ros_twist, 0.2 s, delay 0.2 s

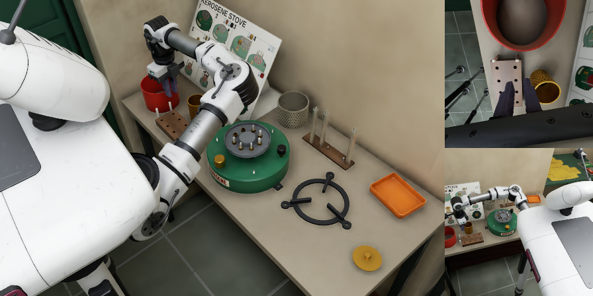R 554 459 925, 0 -1 -100, 97 24 0, 17. Base. Camera 152 -546 1773, 34 59 -73, 82 -56 -8

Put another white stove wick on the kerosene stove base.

twist: {linear: {x: 0.000, y: 0.019, z: -0.041}, angular: {x: -0.02, y: 0.00, z: -0.06}}
gripper: {position: 0.017}
cmd_vel: {linear: {x: 0.000, y: 0.000}, angular: {z: 0.00}}
